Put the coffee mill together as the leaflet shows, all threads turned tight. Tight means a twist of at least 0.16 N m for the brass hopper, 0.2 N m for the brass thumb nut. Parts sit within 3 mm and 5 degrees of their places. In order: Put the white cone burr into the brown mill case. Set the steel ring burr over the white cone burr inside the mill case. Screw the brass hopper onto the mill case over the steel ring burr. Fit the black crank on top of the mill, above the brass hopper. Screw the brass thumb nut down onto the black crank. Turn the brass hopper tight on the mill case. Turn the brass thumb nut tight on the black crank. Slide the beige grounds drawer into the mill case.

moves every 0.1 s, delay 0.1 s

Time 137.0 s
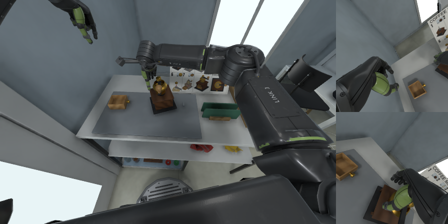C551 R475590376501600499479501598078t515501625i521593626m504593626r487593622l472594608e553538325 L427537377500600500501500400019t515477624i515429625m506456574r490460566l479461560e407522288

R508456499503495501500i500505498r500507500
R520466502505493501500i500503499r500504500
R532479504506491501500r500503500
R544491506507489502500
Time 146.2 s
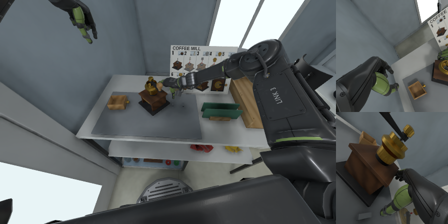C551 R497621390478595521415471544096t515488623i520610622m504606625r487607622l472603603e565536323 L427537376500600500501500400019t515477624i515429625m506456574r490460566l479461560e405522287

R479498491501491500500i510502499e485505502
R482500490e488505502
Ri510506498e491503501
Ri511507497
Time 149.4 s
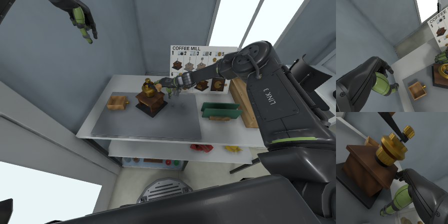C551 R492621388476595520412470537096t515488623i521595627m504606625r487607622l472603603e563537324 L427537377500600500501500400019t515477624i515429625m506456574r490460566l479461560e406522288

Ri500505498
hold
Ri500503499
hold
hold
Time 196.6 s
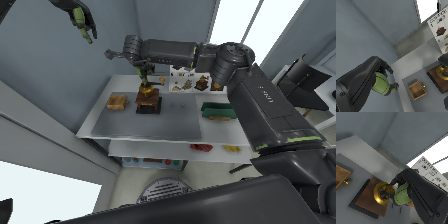C551 R473586373500600501505499600009t513530624i517565625m507545563r490543556l478541551e546537324 L427537377500600500501500400019t515477624i515429625m506456574r490460566l479461560e407522288

Rt503510497i501490497
Rt500499500i499501500
Rt498497500i498503500
Rt499496500i499504500
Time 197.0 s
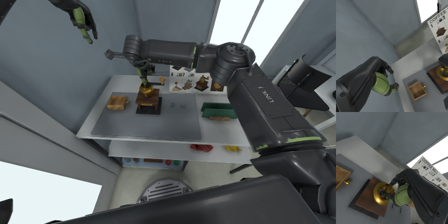C551 R473586373500600501505499600013t514528624i518566626m507545563r490543556l478541551e546537324 L427537377500600500501500400019t515477624i515429625m506456574r490460566l479461560e407522288

hold
Ri499501500
Rt501498500i499499500m500499505r500498504l500499502
Rt502499500i499499500m500499506r500499504l500498505
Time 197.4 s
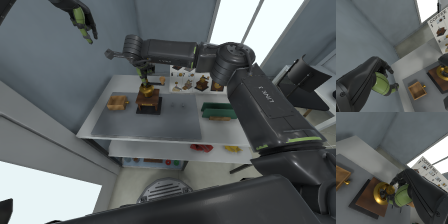C551 R473585373500600501505499600017t513525624i517569626m507545563r490543556l478541551e546537324 L427537377500600500501500400019t515477624i515429625m506456574r490460566l479461560e407522288

Ri499500500m500500506r500498507l500499504
Rm500500506
Ri499501500m500499505r500500504l501500502
Rr500500502
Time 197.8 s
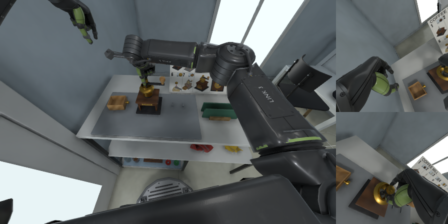C551 R473586373500600500505499600017t515524624i516569626m507544571r490540563l478540556e546537324 L427537377500600500501500400019t515477624i515429625m506456574r490460566l479461560e407522288

Rr500500502
Rr500500502l500500502
R501499499i500499500m499500501
R501500499500498501500
R501500499500495501500
R502499499500493500500l501499501
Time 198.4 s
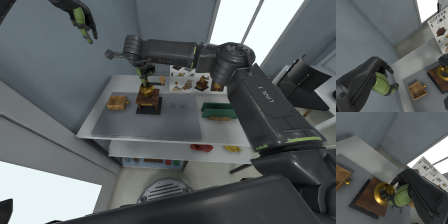C551 R473586373500600500504500600017t515524624i515569626m506543574r490540566l478540559e546537324 L427537377500600500501500400019t515477624i515429625m506456574r490460566l479461560e407522288

R501499499500494500500t500501500
R501499499500496501500
hold
hold
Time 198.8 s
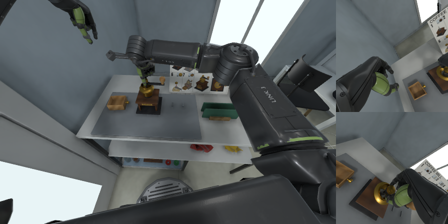C551 R473586373499600500495500600016t515525624i515569626m506543574r490540566l479539560e549538324 L427537377500600500501500400019t515477624i515429625m506456574r490460566l479461560e407522288

Rt500504500i500494499
hold
Rt500504500i500497500
Rt501500500
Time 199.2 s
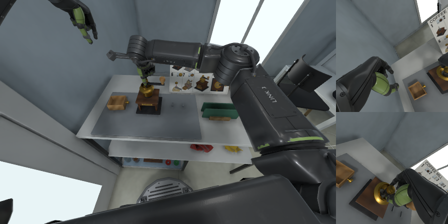C551 R473586373499600500495500600013t515527624i515567625m506543574r490540566l479539560e549538324 L427537377500600500501500400019t515477624i515429625m506456574r490460566l479461560e407522288

Rt502514496i502485496m500501498r500500498l500500499
R501499499t503527490i504472489m501500497r500500497l501500497
Rt504535484i506464482m501500497
Ri507465483m500500497r500500497l501501497
Rt506535485i507465483m500500497r500500497
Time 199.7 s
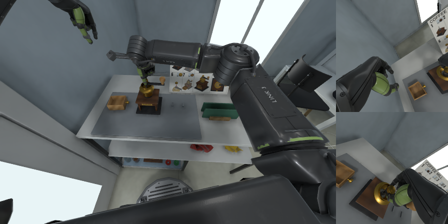C551 R473586373499600500495500600009t514530623i515565625m507543571r490540563l479539557e549538324 L427537377500600500501500400019t515477624i515429625m506456574r490460566l479461560e407522288

Rm500500497l500500498
Rm500500497r500500497l500500498
hold
Rm500500497r500501497l500501498
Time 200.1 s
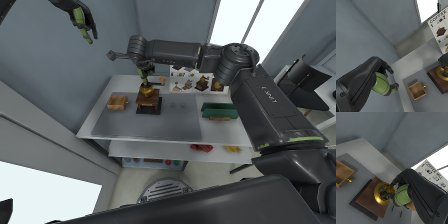C551 R473586373499600500495500600009t514530624i516565625m507543567r490540560l479540554e549538324 L427537377500600500501500400019t515477624i515429625m506456574r490460566l479461560e407522288

hold
hold
R501499499500507500500m500501498r500501498l500501498
R501499499500514500500
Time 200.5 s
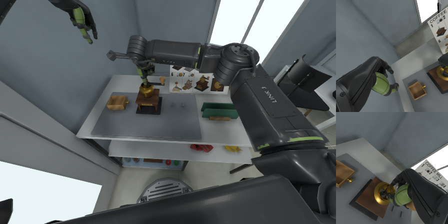C551 R473586373499600500496500600009t514530624i516565625m507543565r490541558l478540553e549538324 L427537377500600500501500400019t515477624i515429625m506456574r490460566l479461560e407522288

R501499499500517500500
R502499499500517500500t509535484m500501499r500501499
R503499499500516500500
R503499499500515500500
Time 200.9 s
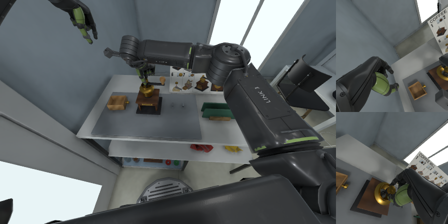C551 R473586373499600500520500598009t510530623i516565625m507545563r490542556l478541551e543537323 L427537377500600500501500400019t515477624i515429625m506456574r490460566l479461560e407522288

R500499499500510500500
Rt512535484r499501500
R500499499
hold
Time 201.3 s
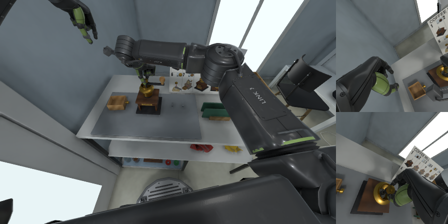C551 R473586373500600500532500595009t511530624i516563625m507545562r490543556l478541551e538537323 L427537377500600500501500400019t515477624i515429625m506456574r490460566l479461560e407522288

R500499499500501500500
R500499499500507500500
R501499498500513500500t513536483i506467484
R501499498500515500500
R501499498500515500500
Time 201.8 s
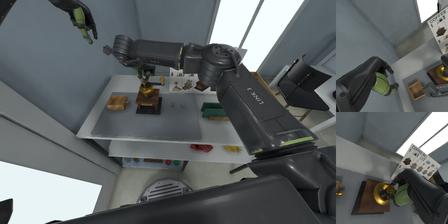C551 R473586373500600500541500591009t511530624i516564625m507545562r490543556l478541551e536537322 L427537377500600500501500400019t515477624i515429625m506456574r490460566l479461560e407522288

R502499498500510500500
hold
hold
R501499499499507501500t514535484
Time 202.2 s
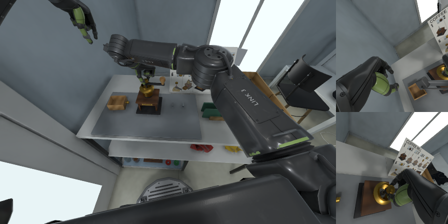C551 R473586373500600501553500585009t511531623i516564625m507545562r490543556l478541551e532537320 L427537377500600500501500400019t515477624i515429625m506456574r490460566l479461560e407522288

R501499499499514501500
R501499499500517500500
R501500499500516500500
R501500499500510500500t515535483
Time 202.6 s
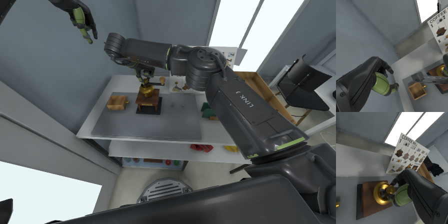C551 R473586373499600500566500575009t511531623i516563625m507545562r490543556l478541551e526538319 L427537377500600500501500400019t515477624i515429625m506456574r490460566l479461560e407522288

hold
Rt517535483
R502499498
hold
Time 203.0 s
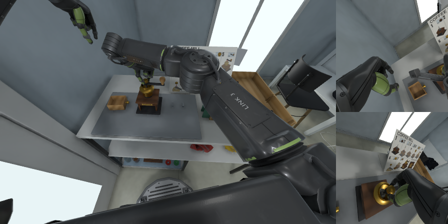C551 R473586373500600500572500570008t510531623i517563625m507545562r490543556l478541551e523539317 L427537377500600500501500400019t515477624i515429625m506456574r490460566l479461560e407522288

Rt518536482
hold
R501499499500504500500
R501500499500507500500
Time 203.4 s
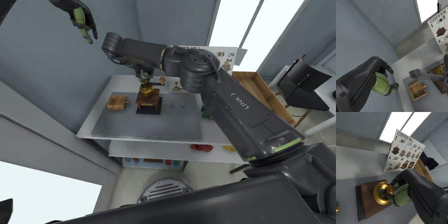C551 R473586373500600500573500569009t511531623i517563625m507545562r490543556l478541551e522539317 L427537377500600500501500400019t515477624i515429625m506456574r490460566l479461560e407522288

R501500498500508500500
R502500498500508500500t518536482i505468484
hold
hold
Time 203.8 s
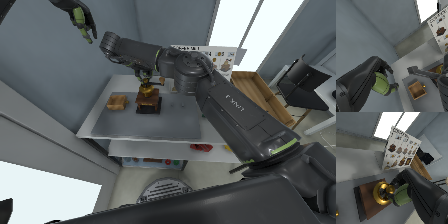C551 R473586373500600500578500562009t512531623i517563625m507545562r490543556l478541551e519539315 L427537377500600500501500400019t515477624i515429625m506456574r490460566l479461560e407522288

hold
Rt510519494i502483494
R501499499t499500500i500500501
Rt500498500i500502500
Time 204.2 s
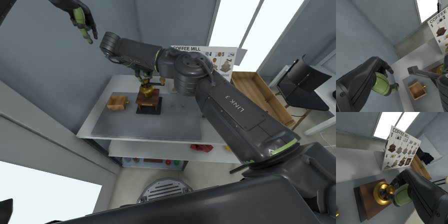C551 R473586373500600500579500562010t513530624i517564625m507545562r490543556l478541551e518539315 L427537377500600500501500400019t515477624i515429625m506456574r490460566l479461560e407522288

Rt500496500i499504500
R502500499t502489500i500510500m500499503r500499502l500499501
Rt503489500i499511500m500499506r500500504l501498505
Rt503493501i499505500r500499504l500499504
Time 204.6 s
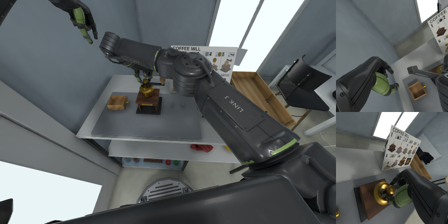C551 R473586373500600500579500561021t513522624i517572626m507544564r490542557l478541552e518539315 L427537377500600500501500400019t515477624i515429625m506456574r490460566l479461560e407522288

Rt502499501m500500506r501497504
Ri499498500m500500506r500498504l500500502
Rt500501500r500499505
Rl501500502
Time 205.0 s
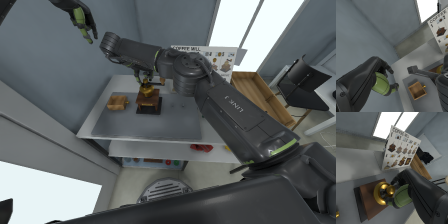C551 R473586373500600500579500561025t515519625i515574626m507544572r490540563l478540556e518539315 L427537377500600500501500400019t515477624i515429625m506456574r490460566l479461560e407522288

Rl501500502
Rm500500501r500500501
Rl500500502
R502494498
R502487498
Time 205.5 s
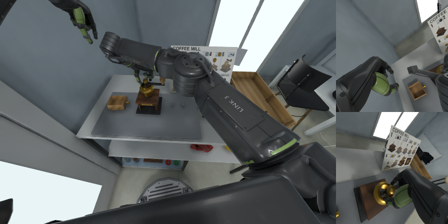C551 R473586373500600500579500561025t515519625i515574626m507544574r490540566l478540559e518539315 L427537377500600500501500400019t515477624i515429625m506456574r490460566l479461560e407522288

R502479499
R501472499
R501472498l501499500
R502479498
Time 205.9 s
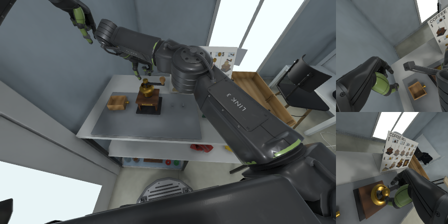C551 R473576373500600500579500561025t515519625i515574626m507544574r490540566l478540559e517535313 L427537377500600500501500400019t515477624i515429625m506456574r490460566l479461560e407522288

R502488498
hold
hold
hold
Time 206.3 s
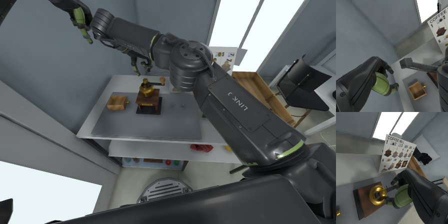C551 R473572373500600500579500561025t515519625i515574626m507544574r490540566l479539559e516532312 L427537377500600500501500400019t515477624i515429625m506456574r490460566l479461560e407522288

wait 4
Rt500499500i500502500
Rt500493501i501510501m499500511
Rt500482501i504520501m498509532
Rt500474499i507526499m499537546
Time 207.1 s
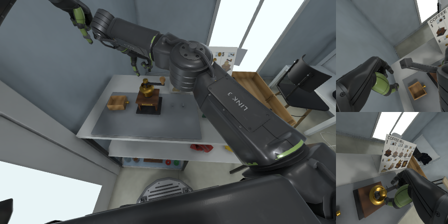C551 R473572373500600500579500561032t515515625i516581626m506543582r490540566l479539559e516532312 L427537377500600500501500400019t515477624i515429625m506456574r490460566l479461560e407522288

Rt500477497i506517498m501559536
Ri505511498m502545517
Rm501526502
Rm500511500
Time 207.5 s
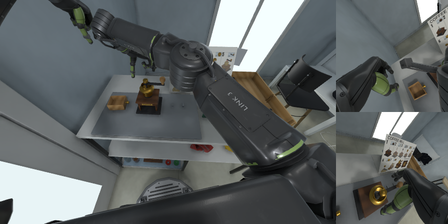C551 R473572373500600500579500561096t515489623i523604625m506598626r490540566l479539559e516532312 L427537377500600500501500400019t515477624i515429625m506456574r490460566l479461560e407522288

Rt500499500
Rm500503500
R502500498
hold
hold
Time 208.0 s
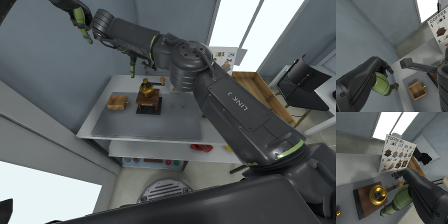C551 R473573373500600500579500561096t515488623i524606624m506606625r490540566l479539559e516532312 L427537377500600500501500400019t515477624i515429625m506456574r490460566l479461560e407522288

hold
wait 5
R511495499500498502500
R521491498501495503500
R532486498502492504500
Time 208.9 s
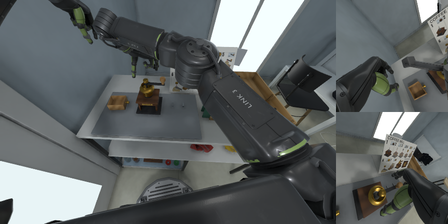C551 R476572373498600500578501563096t515488623i524606624m506606625r490540566l479539559e520532314 L427537377500600500501500400019t515477624i515429625m506456574r490460566l479461560e407522288

R536484497502490505500e559485516
R527485497502489505500e548486508
R511489498502488504500
R489495500502488504500
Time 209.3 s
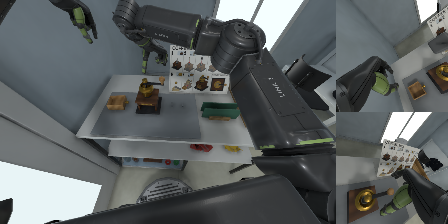C551 R486566372491600503567504574096t515488623i524606624m506606625r490540566l479539559e542526321 L427537377500600500501500400019t515477624i515429625m506456574r490460566l479461560e406522288

R472500502503489505500
R462511503503488506500
R460521503503486506500
R461530502503486506500
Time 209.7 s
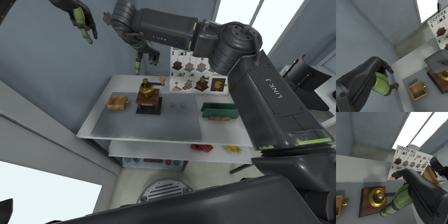C551 R474569374483598504552505585096t515488623i524606624m506607625r490540566l479539559e542527321 L427537377500600500501500400019t515477624i515429625m506456574r490460566l479461560e407522288

R463535502503486507500e486529503
R464537502503486507500e487532502
R465538502504486507500
R465538502504486506500
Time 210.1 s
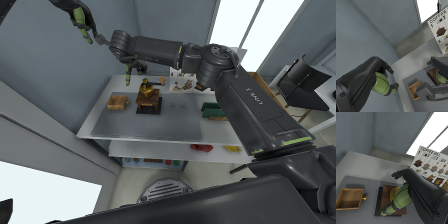C551 R457584375473596503532506594096t515488623i524606624m506606625r490540566l479539559e535538322 L427537377500600500501500400019t515477624i515429625m506456574r490460566l479461560e407522288

R464538502503486506500
R464538502503486507500
R465537503504486507500
R469533502504488506500
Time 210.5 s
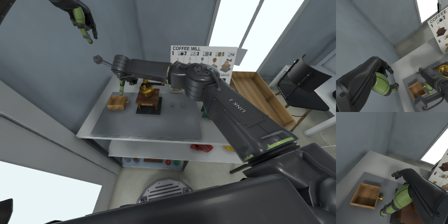C551 R441601376464593500511504599096t515488623i524606624m506606625r490540566l479539559e528549320 L427537377500600500501500400019t515477624i515429625m506456574r490460566l479461560e407522288

R474528501503490505500
R482521501502492504500
R489514501502495503500
R496506500
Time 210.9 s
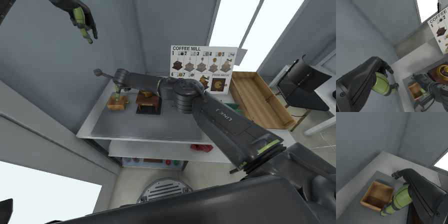C551 R430612376458591498497501600096t515488623i524606624m506607625r490540566l479539559e519558315 L427537377500600500501500400019t515477624i515429625m506456574r490460566l479461560e407522288

hold
R502499499500500500500
hold
hold
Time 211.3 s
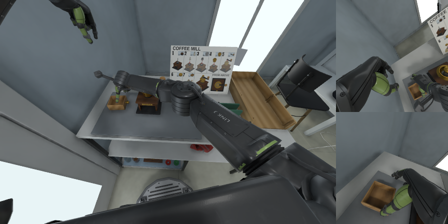C551 R429613377458591498495500600096t515488623i524606624m506607625r490540566l479539559e517560314 L427537377500600500501500400019t515477624i515429625m506456574r490460566l479461560e407522288

hold
hold
R501498498
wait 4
R501498499
hold
hold
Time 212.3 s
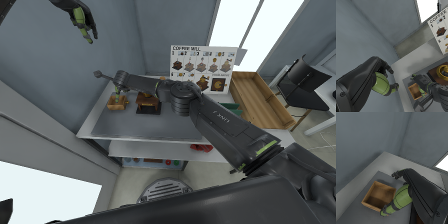C551 R428613377458591498496500600096t515488623i524606624m506607625r490540566l479539559e517560314 L427537377500600500501500400019t515477624i515429625m506456574r490460566l479461560e407522288

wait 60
R501504495
R500510492500499500500
R499515492
R499516493
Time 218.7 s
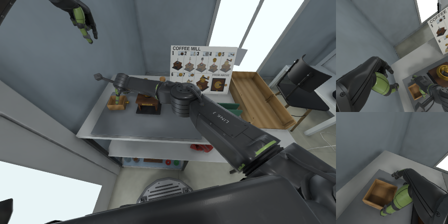C551 R428616375458591498495500600096t515488623i524606624m506607625r490540566l479539559e517561314 L427537377500600500501500400019t515477624i515429625m506456574r490460566l479461560e407522288

R500515494
R501514496t500510501i500493501m500495500
R502511498i500492501
R502509499t500508501i500493501m500495500
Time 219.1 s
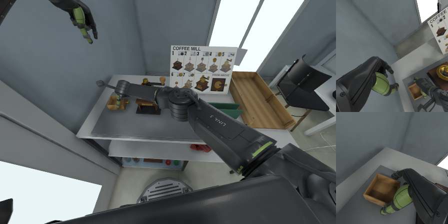C551 R427623373458591498495500600094t515494624i524601625m506604625r490540566l479539559e516565312 L427537377500600500501500400019t515477624i515429625m506456574r490460566l479461560e407522288

Rt500506500i500495500m500495500
R501500498t500502500i500499500m500495500
Rm500495500
Rm500495500
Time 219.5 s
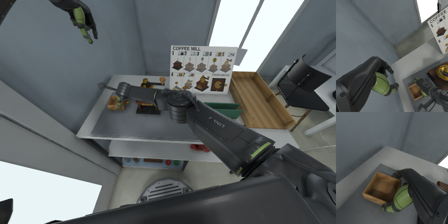C551 R427625373458591498495500600085t515498624i524598625m506598625r490540566l479539559e515566311 L427537377500600500501500400019t515477624i515429625m506456574r490460566l479461560e407522288

Rt500508501i500496501m500499500
Rt500516501i499493501m500496500r500500497l500501498
Rt501522501i499491501m500493500l500500497
Ri499490501m500491500r500500497l501500497
Ri500489501r500500497l501501498
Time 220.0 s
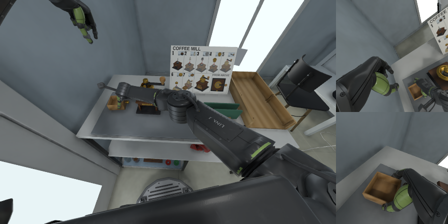C551 R427625373458591498495500600082t515500624i524597625m506597625r490540564l479539557e515566311 L427537377500600500501500400019t515477624i515429625m506456574r490460566l479461560e407522288

Rr500500497l501501498
Rr500500497l500500498
Ri499490501r500500497l500500498
R502498499
R502494499r500501497l500501498
R502488498
